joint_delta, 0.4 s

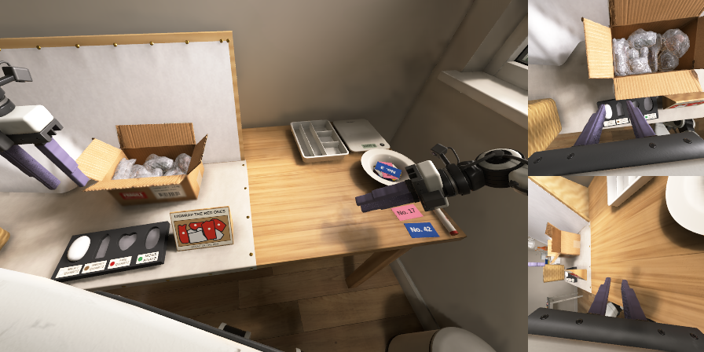R joints 85 49 -107 75 -33 62 -5, 503 -161 82, -9 76 -64, 8 -64 -77, 25. L joints 84 100 -72 110 -85 102 33, 307 518 193, -1 1 -100, 39 -92 -1, 49. Torso joints 298. Base. Head 15 48. Camera 146 20 524, 65 17 -74, 26 -97 0

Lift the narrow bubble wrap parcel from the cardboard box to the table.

R500501500501500500500500 L482322523311439513471500 B500500500
